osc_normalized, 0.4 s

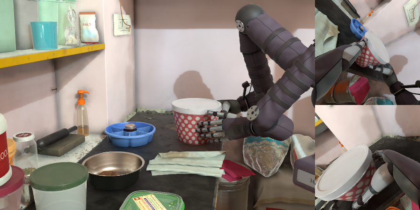R 138 -655 74, 90 6 -43, 6 -100 0, 114, tips 15 -34 132, 21 122 134, 4 120 135, -12 120 130, -29 121 112. L 125 -528 103, -63 -77 -14, -77 59 24, 32, tips 61 -118 83, 27 -160 108, 4 -171 116, -19 -161 111, -41 -137 96. Camera 995 347 439, -52 -82 -23, -85 53 0

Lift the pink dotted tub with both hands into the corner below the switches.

[0.000, 0.000, 0.000, 0.000, 0.000, 0.000, -1.00, 0.000, 0.000, 0.000, 0.001, -0.009, 0.001, 0.000, 0.000, 0.000, 0.000, 0.000, 0.000, 0.000, 0.000, 0.000, 0.000, 0.000, 0.000, 0.000, 0.000, 0.000, 0.70, 0.000, 0.000, 0.000, -0.006, 0.001, 0.006, 0.000, 0.000, 0.000, 0.000, 0.000, 0.000, 0.000, 0.000, 0.000]
